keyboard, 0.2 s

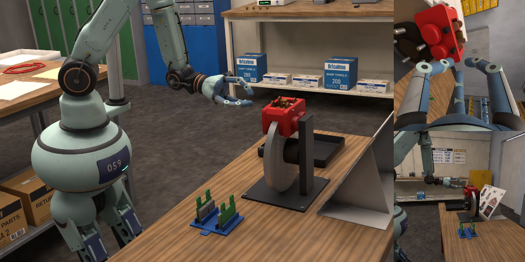R 109 444 1371, 80 22 -56, -27 -70 -66, 25, tips 0 -21 147, 18 10 146, -18 10 146. Base. Camera 749, -3 36 93, 100 10 0

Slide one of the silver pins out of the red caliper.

> d14 f5 w18 i2 e1 l8
